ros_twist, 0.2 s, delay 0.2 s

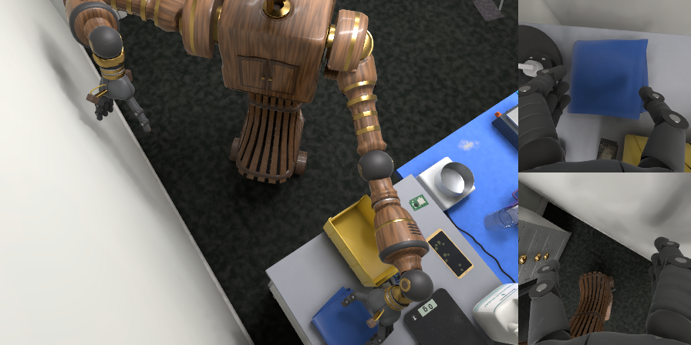R 418 -371 262, 42 2 -91, -18 -98 -11, 126, tips 0 -75 145, 23 74 147, 0 74 147, -23 74 147. L 813 414 91, 46 -30 -84, -67 -74 -10, 100, tips 0 59 145, 23 -58 147, 0 -58 147, -23 -58 147. Camera 817 116 1180, -33 -7 -94, -22 98 0

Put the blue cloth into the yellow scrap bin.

right_twist: {linear: {x: 0.000, y: 0.000, z: 0.000}, angular: {x: 0.00, y: 0.00, z: 0.00}}
right_gripper: {position: 0.126}
right_thumb: {thumb_x: 0.000, thumb_y: 0.000, thumb_z: 0.000}
right_index: {index_x: 0.000, index_y: 0.000, index_z: 0.000}
right_middle: {middle_x: 0.000, middle_y: 0.000, middle_z: 0.000}
right_ring: {ring_x: 0.000, ring_y: 0.000, ring_z: 0.000}
left_twist: {linear: {x: 0.037, y: -0.035, z: -0.125}, angular: {x: -0.01, y: -0.03, z: 0.01}}
left_gripper: {position: 0.100}
left_thumb: {thumb_x: 0.000, thumb_y: 0.000, thumb_z: 0.000}
left_index: {index_x: 0.000, index_y: 0.000, index_z: 0.000}
left_middle: {middle_x: 0.000, middle_y: 0.000, middle_z: 0.000}
left_ring: {ring_x: 0.000, ring_y: 0.000, ring_z: 0.000}
